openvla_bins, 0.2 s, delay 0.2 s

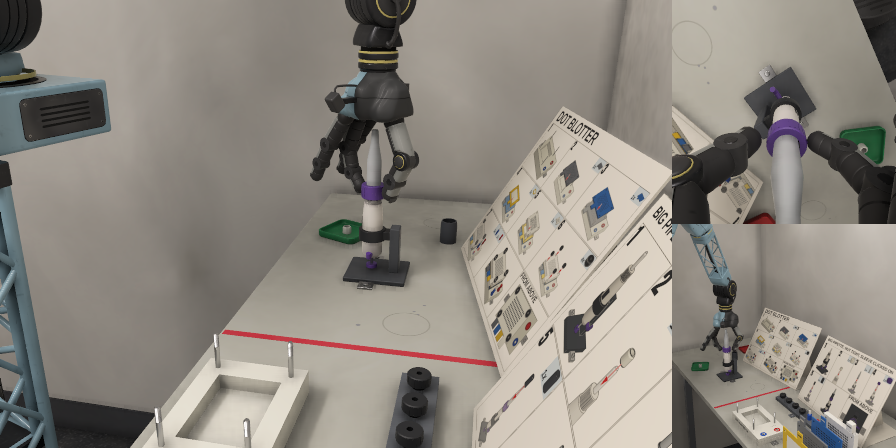R 61 -65 985, -1 94 34, -66 -26 70, 44, tips 0 -34 176, 30 107 171, 0 33 178, -30 108 170. Base. Camera 1250, 0 -94 -34

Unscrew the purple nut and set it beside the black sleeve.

128 128 128 127 206 157 75 128 128 128 128 131 125 128 128 128 128 129 127 128 128 128
